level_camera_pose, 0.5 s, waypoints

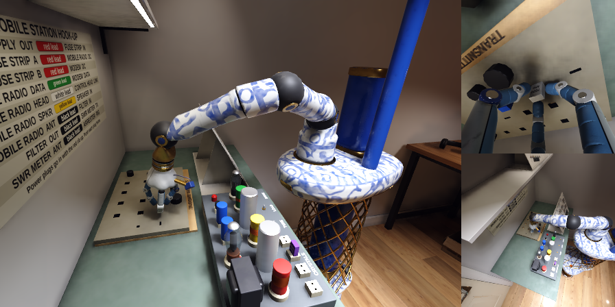R -214 448 610, -18 98 13, -72 -4 -69, 26, tips 0 -21 147, 18 11 146, -18 11 147. Base. Camera 497, 1 40 92, 100 -3 0
R447612403482598513428496431026t500500500i500500500m500500500 B500500500

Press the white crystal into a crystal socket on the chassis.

R447612403482598513428496431015t500507500i496498500m505497500
